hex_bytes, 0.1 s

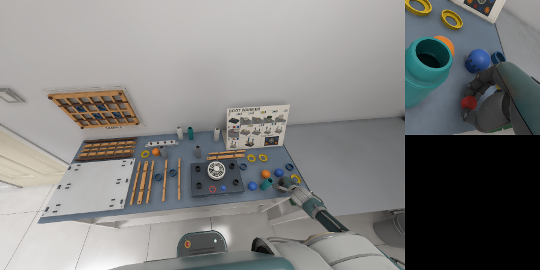R 452 810 248, 1 100 0, 41 0 91, 17, tips 15 31 124, 24 62 125, 6 63 125, -10 41 63, -21 39 57. Base. Camera 837, 0 78 62, 100 0 0

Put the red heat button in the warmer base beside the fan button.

8527BC6FB8008007E4FB1800800800800800800800800800800800800800800800800800800
